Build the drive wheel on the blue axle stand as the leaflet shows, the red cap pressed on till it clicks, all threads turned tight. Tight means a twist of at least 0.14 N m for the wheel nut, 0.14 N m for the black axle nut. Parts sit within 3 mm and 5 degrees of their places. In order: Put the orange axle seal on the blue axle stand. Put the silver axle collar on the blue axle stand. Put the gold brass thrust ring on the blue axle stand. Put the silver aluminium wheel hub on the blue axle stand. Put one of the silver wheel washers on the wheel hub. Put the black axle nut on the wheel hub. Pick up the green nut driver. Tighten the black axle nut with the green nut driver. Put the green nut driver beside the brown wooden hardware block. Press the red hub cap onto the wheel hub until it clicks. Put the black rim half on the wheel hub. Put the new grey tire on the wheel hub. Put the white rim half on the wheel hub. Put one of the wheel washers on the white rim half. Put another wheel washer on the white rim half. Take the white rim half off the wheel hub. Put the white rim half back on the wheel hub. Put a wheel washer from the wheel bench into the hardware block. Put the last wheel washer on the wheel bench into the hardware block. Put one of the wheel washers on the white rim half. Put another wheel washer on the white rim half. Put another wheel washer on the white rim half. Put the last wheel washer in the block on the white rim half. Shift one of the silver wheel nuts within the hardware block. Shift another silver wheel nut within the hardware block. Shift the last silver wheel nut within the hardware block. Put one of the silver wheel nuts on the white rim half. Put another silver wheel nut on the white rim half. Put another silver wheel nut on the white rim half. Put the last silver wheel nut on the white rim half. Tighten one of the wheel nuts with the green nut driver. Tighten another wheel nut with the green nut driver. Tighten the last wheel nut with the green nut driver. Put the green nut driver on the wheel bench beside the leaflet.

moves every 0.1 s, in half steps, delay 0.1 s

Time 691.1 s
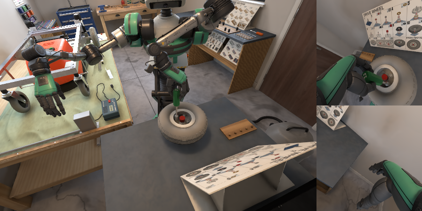C543 R387599367501600500539500408095t515492624i521602626m504602625r488603622l473600604e393586461 L513605380499600500408500540024t515474624i524435626m506435625r490459558l479460553e561532429

L502496500500616500500
L500496500498616500500e604506529
L500496500498616500500r500498499l500499499
L502496500498614500500e598530531
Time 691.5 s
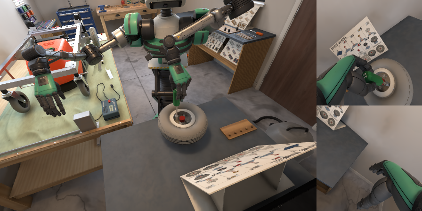C543 R387599366501600500539500408095t515492624i521602626m504602625r488603622l473600604e393586461 L513606380500600500468499595024t515474625i524435626m506435625r490459556l478459552e581531433

L504496500498608500500
L504496498500602500500
L502498498500594500500e550544513
L502498496500588502500
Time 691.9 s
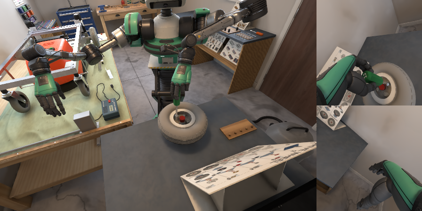C543 R387599367500600500539500408095t515492624i521602626m504602625r488603622l473600604e393586461 L513605380501600500545499589024t515474625i524435626m506435625r490457556l478458551e599538437

L500498498500586502500e526570490
L500498498500590502500e514592476
L502500498502594500500
L504500498502602500500
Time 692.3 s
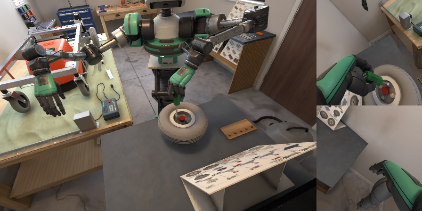C543 R387599367500600500539500408095t515492624i521602626m504602625r488603622l473600604e393586461 L513605380501600500589499545024t515474625i524435626m506435625r490457556l478458551e605552435

L500502500500610500500
L498502502500616502500
L498502502500618500500e405516449
L498502502500618500500
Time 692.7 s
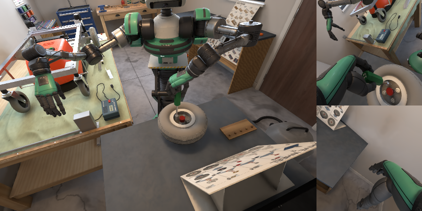C543 R387599367500600500539500408095t515492624i521602626m504602625r488603622l473600604e393586461 L514605380500600500596500471024t515474625i524435626m506435625r490457556l478458551e595562427

L498500502500616498500
L498500504500604498500
L498500502498586498500
L500500502498576498500e424478491
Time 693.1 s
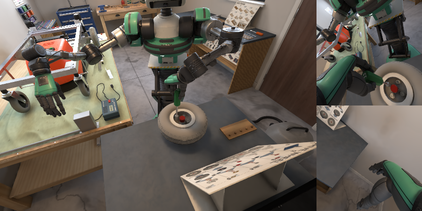C543 R387599366500600500539500408095t515492624i521602626m504602625r488603622l473600604e393586461 L513605380499600500546501411024t515474624i524435626m506435625r490457556l478458551e572564420

L500500502498572496500e428448501
Re500502498 L500500502498572496500e422428509
L500498500498570498500e424426517
L500498498498564498500e432446517
